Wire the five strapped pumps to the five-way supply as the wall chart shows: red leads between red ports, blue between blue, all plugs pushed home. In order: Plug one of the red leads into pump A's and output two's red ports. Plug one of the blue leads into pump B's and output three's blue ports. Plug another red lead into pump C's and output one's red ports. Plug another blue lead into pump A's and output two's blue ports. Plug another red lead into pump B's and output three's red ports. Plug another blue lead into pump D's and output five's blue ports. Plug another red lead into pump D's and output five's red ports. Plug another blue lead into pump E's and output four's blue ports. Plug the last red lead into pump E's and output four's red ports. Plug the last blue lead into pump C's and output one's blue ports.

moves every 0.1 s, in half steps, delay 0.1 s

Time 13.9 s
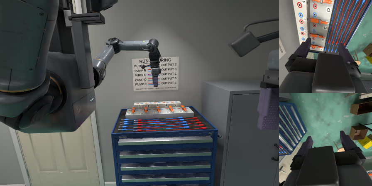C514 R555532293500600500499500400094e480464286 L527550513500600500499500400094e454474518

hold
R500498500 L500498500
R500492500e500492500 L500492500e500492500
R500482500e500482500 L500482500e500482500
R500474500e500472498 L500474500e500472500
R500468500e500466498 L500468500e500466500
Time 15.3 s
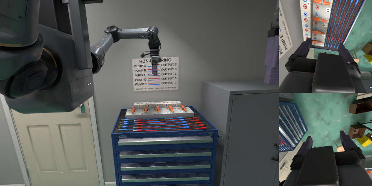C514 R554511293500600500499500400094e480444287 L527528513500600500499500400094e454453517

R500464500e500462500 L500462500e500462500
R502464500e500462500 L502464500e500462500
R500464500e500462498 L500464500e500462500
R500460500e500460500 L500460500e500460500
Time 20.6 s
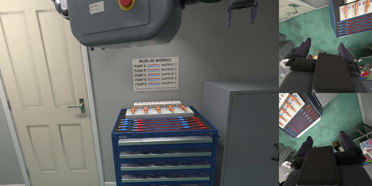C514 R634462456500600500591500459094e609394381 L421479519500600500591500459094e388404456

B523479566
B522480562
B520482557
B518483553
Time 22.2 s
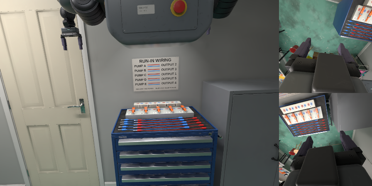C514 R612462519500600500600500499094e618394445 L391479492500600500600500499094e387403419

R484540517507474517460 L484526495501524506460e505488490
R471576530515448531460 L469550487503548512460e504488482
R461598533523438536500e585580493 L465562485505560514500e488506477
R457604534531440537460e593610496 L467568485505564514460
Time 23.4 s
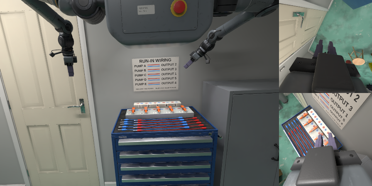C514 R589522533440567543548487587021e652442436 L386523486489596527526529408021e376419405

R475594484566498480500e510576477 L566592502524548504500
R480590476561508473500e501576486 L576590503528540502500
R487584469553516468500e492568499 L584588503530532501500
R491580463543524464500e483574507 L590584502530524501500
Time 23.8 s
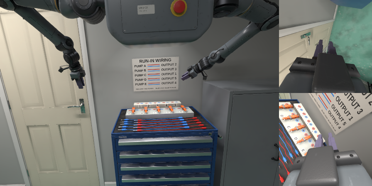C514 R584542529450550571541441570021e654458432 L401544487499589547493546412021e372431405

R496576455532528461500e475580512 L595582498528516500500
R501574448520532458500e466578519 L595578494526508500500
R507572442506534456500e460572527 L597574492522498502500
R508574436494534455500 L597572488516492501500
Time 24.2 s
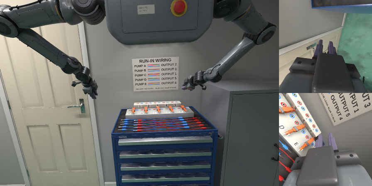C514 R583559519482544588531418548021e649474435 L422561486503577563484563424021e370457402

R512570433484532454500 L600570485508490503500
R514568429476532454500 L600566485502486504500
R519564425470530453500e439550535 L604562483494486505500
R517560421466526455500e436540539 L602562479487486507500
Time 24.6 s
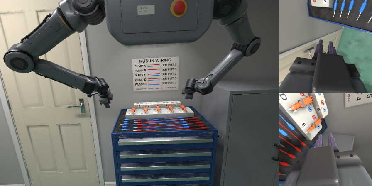C514 R587574504520556580514417554021e639488440 L444577483495575566490565425021e382493396

R519554421463522459500 L600558477481488508500
R519552419461518464500 L601556473475490508500
R519552423456512470500 L597552470469490509500
R521550425454506476500 L593548468465492513500
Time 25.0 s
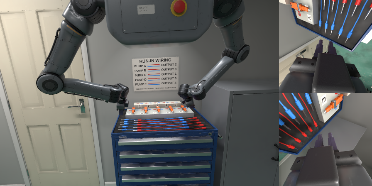C514 R591586486548566558501434575021e629497444 L467590477486584552493551414021e404518399

R524548426451504482500 L585542463462492517500
R522546430451504486500 L576538460462490523500
R522544432453504492500 L564534459463488529500
R521540438454504498500 L554532458465488535500
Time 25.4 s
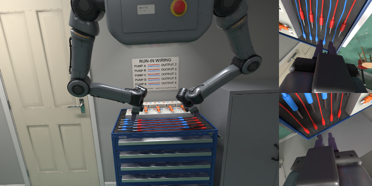C514 R596597470559575529497466594021e630509425 L486599468470592525494524403021e426527417

R519538443458504502500 L540530457470488540500
R514536453463506507500 L528528460479490538500
R507532470477504506500 L514526477488494523500
R503528490 L505524492495498508500
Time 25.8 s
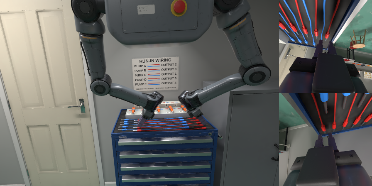C514 R600605458558582503501497600021e625520405 L494605460444583504498504400021e450528427

R498516502 L498516500
hold
hold
hold
hold
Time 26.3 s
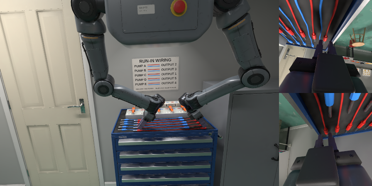C514 R599608458557582502500497600021e622522403 L494608459443582503498503400021e454529425

hold
R502514502500502500500 L498514500500498500500
R502526504 L498526502
R500524500 L498524500
R500516500 L500518498
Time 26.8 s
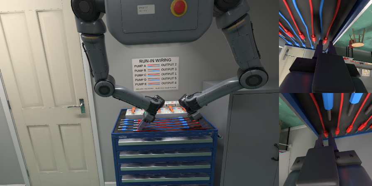C514 R600611458557582501501498600021e620523402 L494611460443582503499502400021e456530424

R500510502
L500504500500500500500
hold
hold
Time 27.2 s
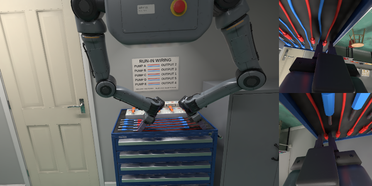C514 R600613458558582501501498600021e618524402 L494613459442582503500503400021e457530423

hold
hold
R500502500502500500479 L500504498498500500479
hold
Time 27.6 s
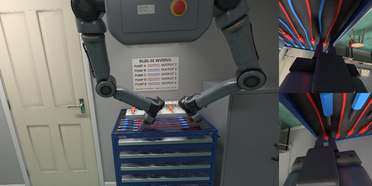C514 R600613458558582501501498600021e618524402 L494613459442582503500503400021e457530423

hold
hold
hold
hold
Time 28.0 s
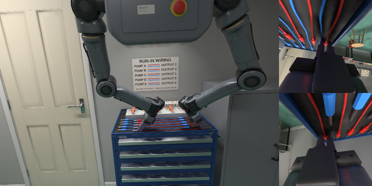C514 R599613458558582501501498600013e619524402 L494613460442582503500503400013e457530423

R502498500 L498502496500502498500
R499480506508502501500 L496486502505502494500
R495458512518504502500 L493468509509500491500
R486450527538510503500 L485464529524500478500
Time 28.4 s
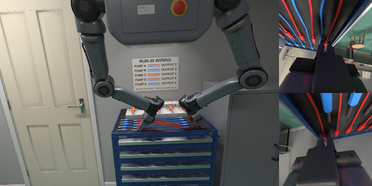C514 R599610459557582505502493600013e620523402 L493611460445583505499506400013e455530423

R479452538558516507500 L478470542537500467500
R472460544565518516500 L474476550541496461500
R474464548566518524500 L477480554542490459500
R471468552563516534500 L475480556539486461500
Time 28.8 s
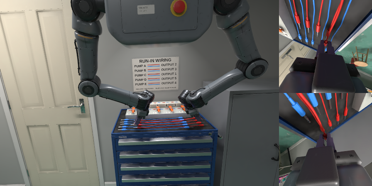C514 R594600468552578534517452586013e629514416 L489604470467590528507532405013e437528422

R467470555561516541500 L473480558537482461500
R461472559554514547500 L473478560534478461500
R452474562550510550500 L473478562530474460500
R440476567545508556500 L475476562526472460500
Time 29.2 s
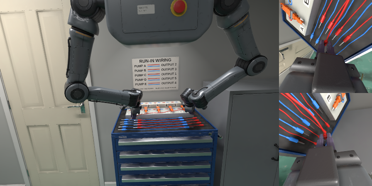C514 R586593481533571562546430555013e631511419 L483599483487587548533550420013e428530403

R426478568539506558500 L477476560522472460500
R412478569531504559500e486512505 L477476562518472459500
R398478569525502558500e475516516 L479478562516472457500
R384478570519502556500e458524520 L480476565514472455500
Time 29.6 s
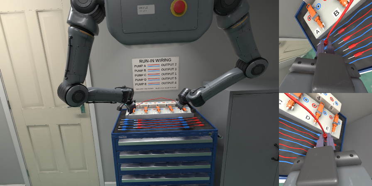C514 R569588496508560580577446533013e630513417 L478593497501580560564546438013e430530391

R372480567511500553500e446528525 L478474564512474453500
R365480571502498548500e441526531 L478474566512478453500
R369482571494496544500e437522537 L480474565512482453500
R381486574489494537500e438514541 L484476565512484453500
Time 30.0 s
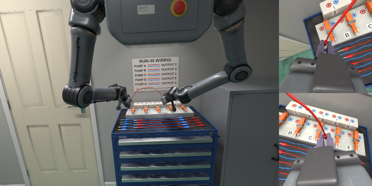C514 R541583512486553584593477530013e618519423 L473587512516570569587524456013e436532389

R397490577483494531500e438506547 L489484563512488457500
R420496587484496519500 L499500560509494469500
R439504597489496509500 L506516551505496484500
R454510596 L510526541503498494500
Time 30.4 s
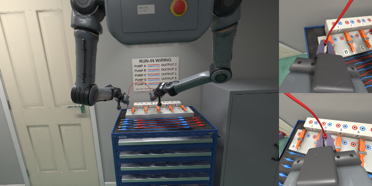C514 R520581531473556578594499534013e604521433 L471586526528558576593501464013e440533396

R466512589 L511528533
R472512574 L508526527
R479510556 L508520519
R489508531 L505512510
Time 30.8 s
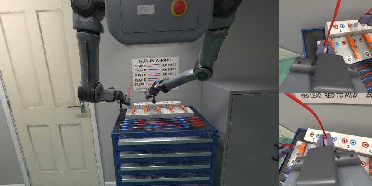C514 R512583550472557577594500535013e586518444 L473592533529558577594500465013e443533405

hold
hold
L500500498
R500500500
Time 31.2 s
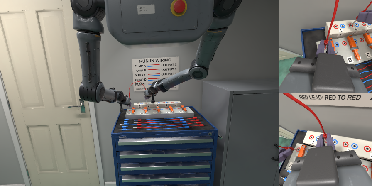C514 R511584552472557577594500535013e582517447 L474593534529558576594500465013e444533407

hold
hold
R500506502 L500504500500500498500
R498510504498500500500 L500510502
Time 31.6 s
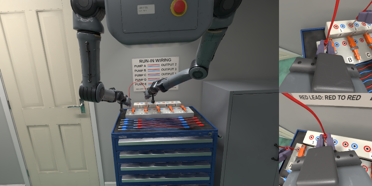C514 R511584552472557577594500535013e582517447 L474593534529558576594500465013e444533407

R498514502 L500516502
R502518500 L500518500
R500514498 L500514498
R500506498 L498506500498500500500
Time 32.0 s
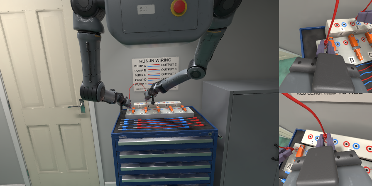C514 R511587552472558577594500535013e579516447 L474596534529557577594499465013e444533408

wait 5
R500502498
L500500498
hold
R500502498
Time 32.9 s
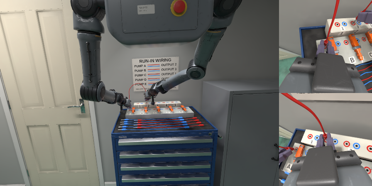C514 R511587552472558577594500535013e578516447 L474596534529558576594499465013e444533409

hold
R500506498 L500506498
R500518496498500500500 L498518498
R500528496496500500500 L498528496498500500500
R501536494 L498536496496498502500
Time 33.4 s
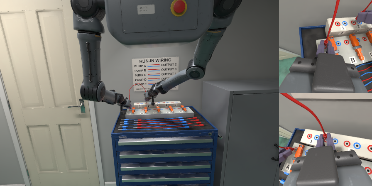C514 R511589552472558577594500535013e577516447 L474598534530557576593499464013e444533409

R503536492496500498500 L499536494
R503540490494500497500 L497540488492500503500
R503532490492500497500 L497536490
R503526490 L497526490
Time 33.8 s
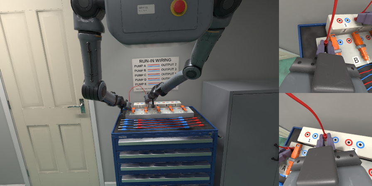C514 R511593553472557577594500534013e573516447 L474602534529557576594499465013e445532411

R503522490 L499520492
R503512494496500498500 L499510494496498502500
R502506496498500498500e503496508 L500504496498498500500
L500504496498500500500
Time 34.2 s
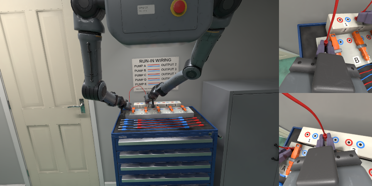C514 R511593552472557577594500534013e573517447 L474602534529557576594499465013e445533411

hold
R500504496
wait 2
R500504496498500500514 L500504496498500500515
R500504496498500500508 L500504496498500500508
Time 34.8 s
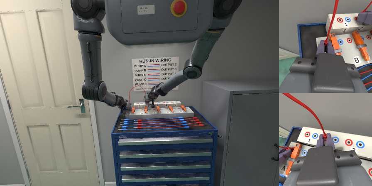C514 R511593552472557577594500534013e574516448 L474602534529557576594499465013e445533411

hold
hold
R500502498 L502502498
L504502498500500500500
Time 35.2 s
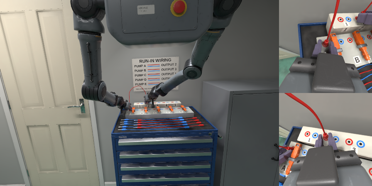C514 R511594552472558577594500534021e574516448 L474602534529558576594499465026e445533411

hold
hold
R503500486 L496498496
R513498461 L493488485
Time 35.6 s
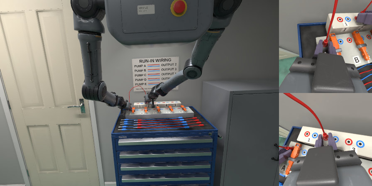C514 R511594552472558577594500534021e574516448 L474602534529558576594499465021e445533411

R526494436 L492478475
R531490420 L491474469
R534490413502498498500 L489470467500500502500
R538492407505498494500e583510449 L487472463499502506500
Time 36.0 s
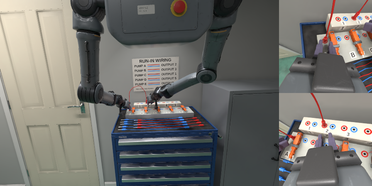C514 R517592537472558576594500534021e589521439 L472597528529558576594499465021e443533404

R546496406507496485500 L492480457499504516500
R556502408513490469500 L496492449497508532500
R564508413516486453500 L501502442492512543500
R567510419513484443500 L503510438488516549500
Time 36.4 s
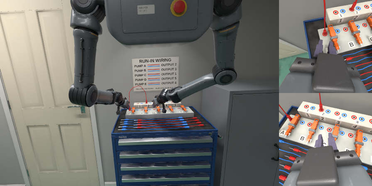C514 R528592516478557579590481539021e606522429 L470594517521564574591515460021e439533394

R565512425505484438500e535486495 L501512440486518551500
R564514429498484436500e526486502 L501514438482520551500
R564514431490484435500e520488506 L502514436478522550500
R564516431481484436500e513488511 L500514436474524548500
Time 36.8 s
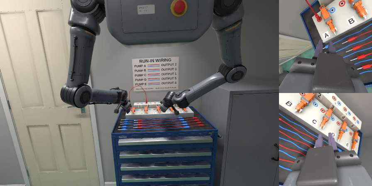C514 R543594499496563578565443550021e614520426 L471597503504578562572541444021e434531389

R562516435473486437500 L497514438468524547500
R560516437467486439500 L497514438466526547500
R558516439461488442500 L497514438462526545500
R555518441453490446500 L494516435458526545500
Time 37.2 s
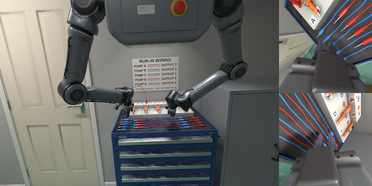C514 R557598483520575563529434569021e617517429 L471600488484589543542545422021e427530396

R553518442446490449500 L492514435456526544500
R551518444440492455500 L492514435454526544500
R547518448437496462500 L489514439454524544500
R540522453438498471500 L491516445456522540500
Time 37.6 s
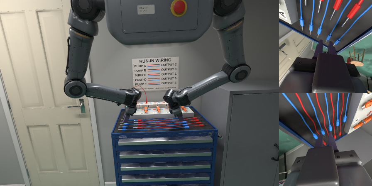C514 R568602470546583531503464593021e617519424 L469603473460590518512525404021e423526413

R529524462448500479500 L494518457465518531500
R518526475467502487500 L496524474478510520500
R507522489484502495500 L497522488489504509500
R502510496494500497500 L500510496496502504500
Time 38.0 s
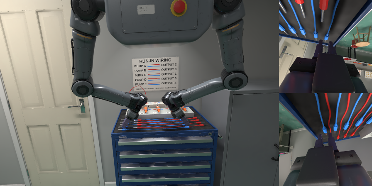C514 R574607463557582503501496600021e609526414 L468608465443582504498504400021e429527419

hold
R500500502
hold
R498502502500502502500 L500502500
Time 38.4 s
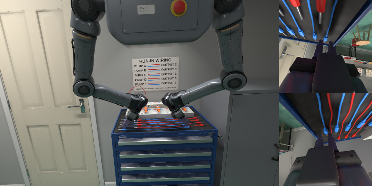C514 R574608463558582502500497600021e608527414 L468608465442582504497503400021e431528419

R498504504 L502506500500498498500
R498510502502502500500 L500510500
R500518500502502500500 L500516500
R500520498 L500520500
